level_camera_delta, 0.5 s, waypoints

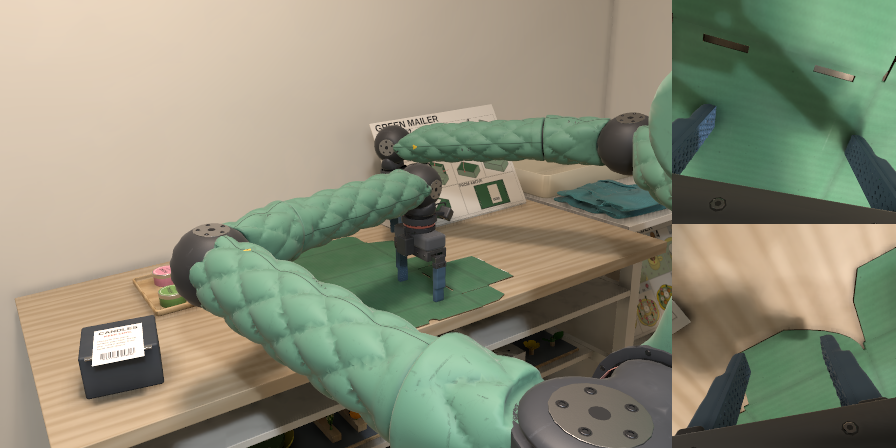R 123 523 1442, 4 100 -6, 22 -7 -97, 60. L 141 551 1193, 0 100 0, 49 0 -87, 110. Base. Camera 566, -2 33 95, 100 5 0

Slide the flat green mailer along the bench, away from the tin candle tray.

R499503500 L516509497500499500500
